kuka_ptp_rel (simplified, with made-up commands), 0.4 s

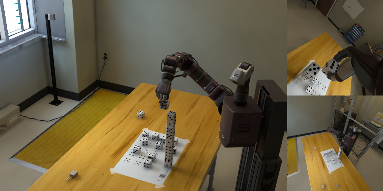R joints 127 37 -89 100 120 -70 6, 424 -13 391, 1 -1 -100, 45 89 0, 32, tips 13 15 105, 19 60 105, 5 60 105, -8 35 47, -18 35 43. Torso joints 608. Base. Camera 661 1537 1261, -7 -88 -47, -100 7 2

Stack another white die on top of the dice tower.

PTP_REL {A1 1.11, A2 2.45, A3 0.22, A4 8.43, A5 -1.00, A6 2.50, A7 5.90}
GRIP(17.7)
